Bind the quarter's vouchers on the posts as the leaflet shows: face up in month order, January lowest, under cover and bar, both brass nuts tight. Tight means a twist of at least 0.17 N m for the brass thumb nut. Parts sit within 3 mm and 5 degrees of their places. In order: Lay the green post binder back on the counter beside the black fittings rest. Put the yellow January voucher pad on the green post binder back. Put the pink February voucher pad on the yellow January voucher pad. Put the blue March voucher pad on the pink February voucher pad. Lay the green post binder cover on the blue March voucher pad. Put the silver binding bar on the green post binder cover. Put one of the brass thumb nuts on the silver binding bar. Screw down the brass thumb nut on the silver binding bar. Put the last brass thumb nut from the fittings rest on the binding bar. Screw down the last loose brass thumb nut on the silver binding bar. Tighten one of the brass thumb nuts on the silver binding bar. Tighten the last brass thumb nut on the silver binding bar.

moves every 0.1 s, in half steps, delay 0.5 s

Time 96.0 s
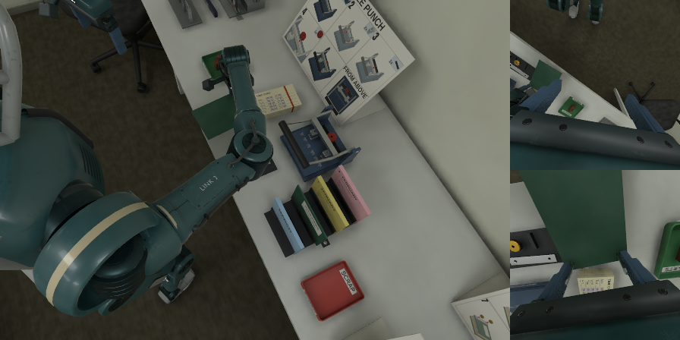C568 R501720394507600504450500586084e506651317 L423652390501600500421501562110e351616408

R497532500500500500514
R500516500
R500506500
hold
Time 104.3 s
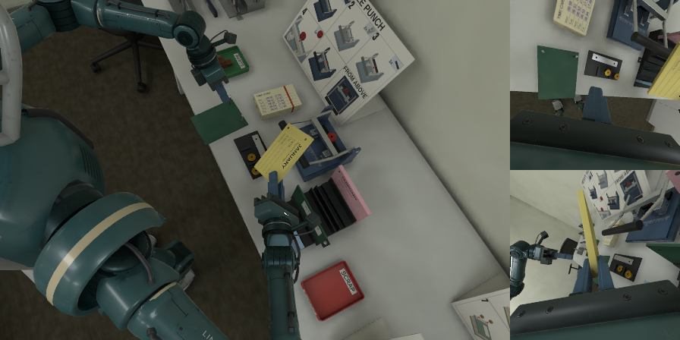C568 R520689326502520598563576483010e518628214 L493692376536590475538462416000e398643402

R428536564510506530500
R428536564510508530500
R426536563510508530500
R426536563511506528500e475580588
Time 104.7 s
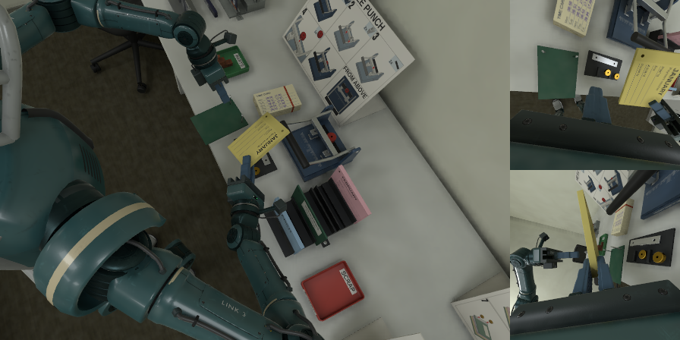C568 R504697340505514599544589485010e527641232 L493692376536590475538462416000e398642402

R428536561511504528500e465574584
R435536554510504527500e461566570
R447532545509502522500
R465528531507502515500
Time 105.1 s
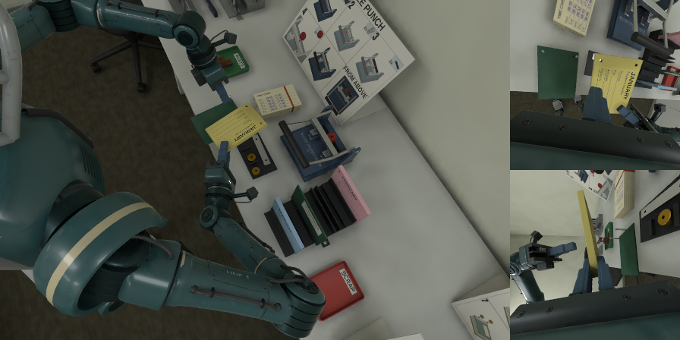C568 R488705354508509599521597490010e526659251 L493692376536590475538462416000e398642402

R481526516504500508500
R491516506
R497506500500500500500
R500500500
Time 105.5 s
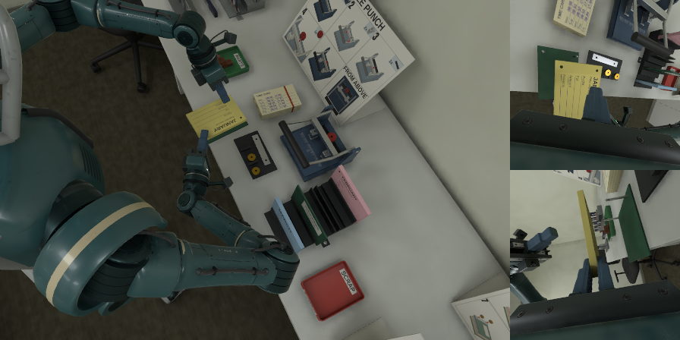C568 R474713366510502599502600497010e518674267 L493692376536590475538462416000e398643402

hold
hold
hold
R515502516
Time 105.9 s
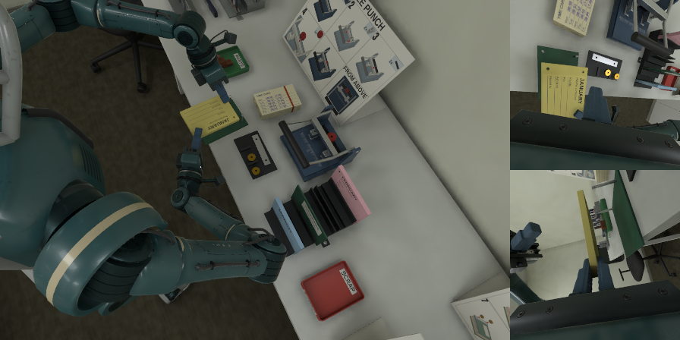C568 R471716368510502599498600499010e515677270 L493692376536590475538462416000e398642402

R530506530
R532510534500498500500
R525514526500498500500
R515510513
hold
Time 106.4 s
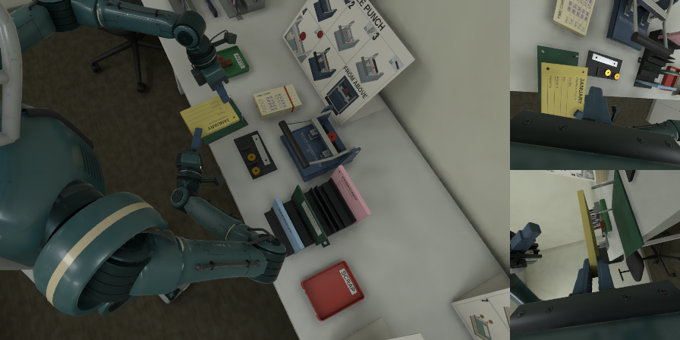C568 R472717369510502599498600498010e515677270 L493692376536590475538462416000e398642402

hold
R500502500
R499504502e501498508
R499506502
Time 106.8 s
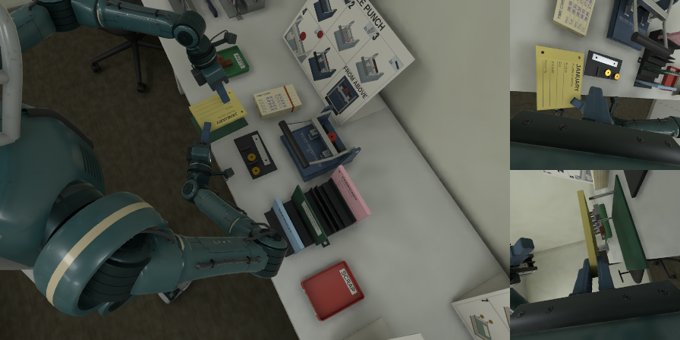C568 R478719375509502600498600499010e515676272 L493692376536590475538462416000e398643402

R500508500
R500508497
R498508499
R500506500
R501504498
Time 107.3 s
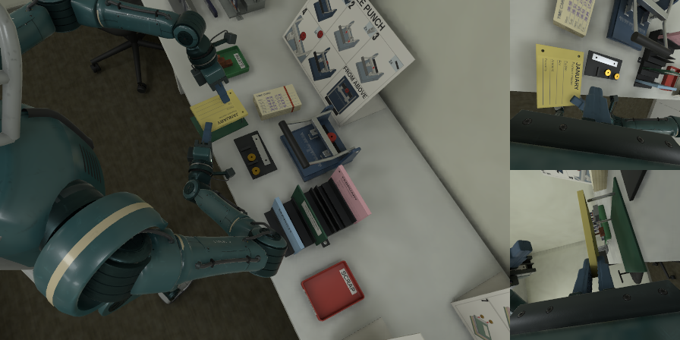C568 R477719375509502600498600499010e515676274 L493692376536590475538462416000e398643402

R503502500
R502502501
R500502503
hold
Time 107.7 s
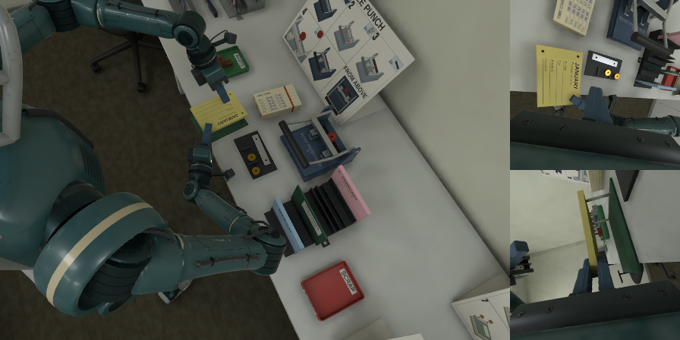C568 R477721375509502600498600498010e515677274 L493692376536590475538462416000e398643402

R497500500
R496502499
R497502498
R501502496
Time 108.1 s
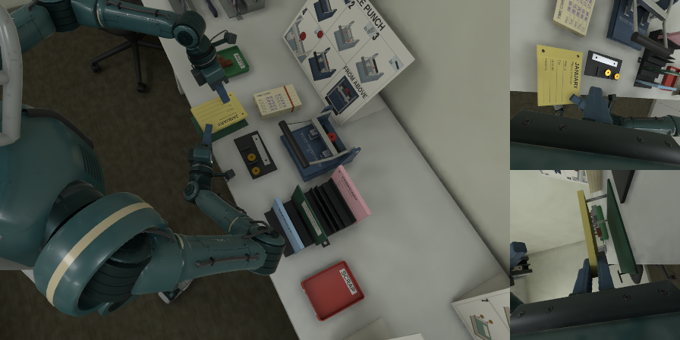C568 R478722375509502600498600499010e514677274 L493692376536590475538462416000e398643402

R504502498
R504502501
hold
R499502502
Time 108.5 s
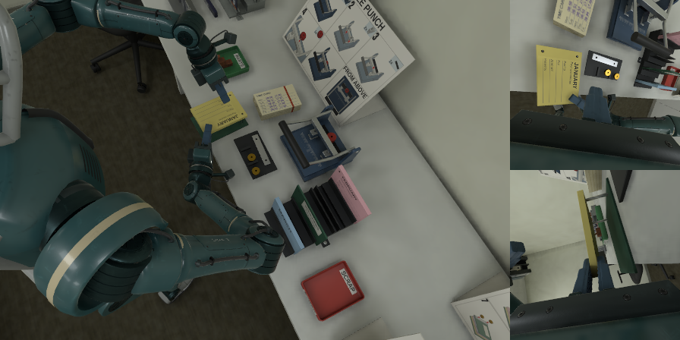C568 R477723375510502600498600499010e514678274 L493692376536590475538462416000e398643402

hold
hold
hold
R500502500 L503518510508500503500
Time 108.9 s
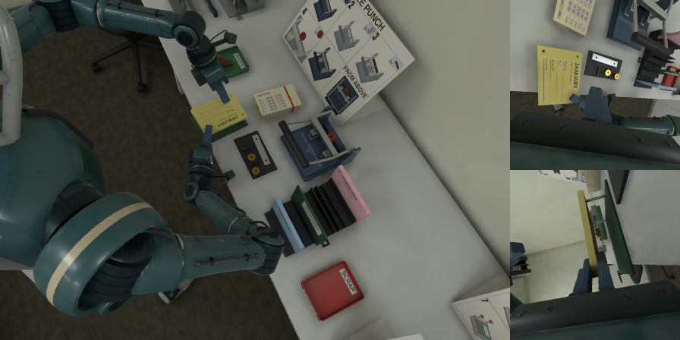C568 R478723374509502600498600499010e514678274 L493692376536590475538462416000e398643402

R500508500 L507538520515500503500
R500510500500500503500 L511558528522502504500e521504488
R500510500 L511572538528502506500e526504485
R500510500499500502500 L514580542532502507500
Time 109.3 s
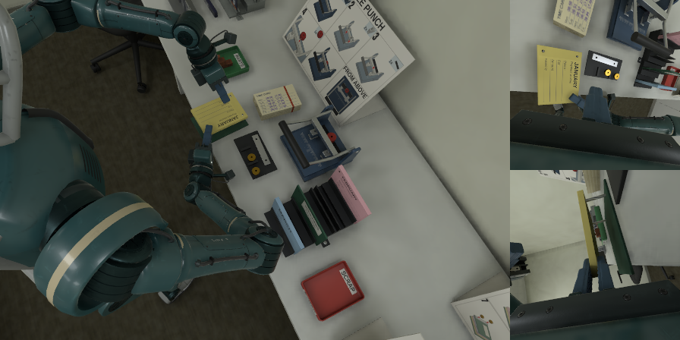C568 R477723375509502600498600498010e514678274 L493692376536590475538462416000e398643402

R500510500499500502500 L515584543532502507500
R500510500499500502500 L513582537528502506500
R500510500499500502500 L509576529522500507500
R500508500499500502500 L504562515512500504500
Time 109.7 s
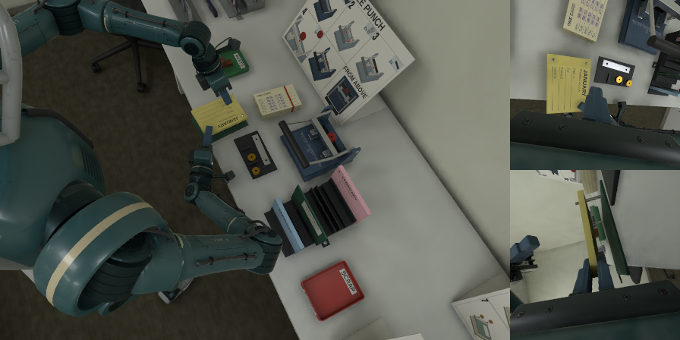C568 R478725375509502600497600498010e513679274 L495704382532594489539477411000e403643399

R500508500500500503514 L501548506504500501500
R500506500500500503504 L499532502
L500522500
L501516498
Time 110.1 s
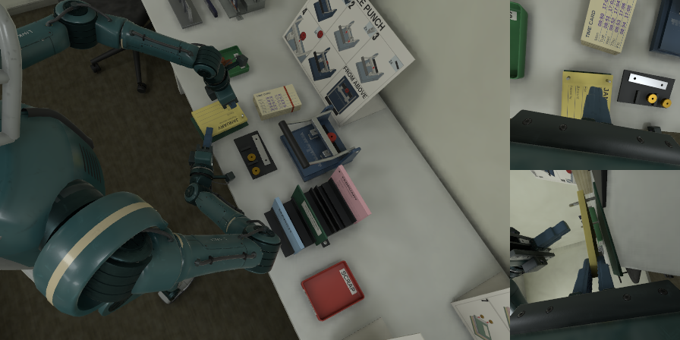C568 R478728375509503600495600497010e512679274 L497721390527596509538497408000e410649393

L500514500
L500510500
R498498499 L500510500
R495498496
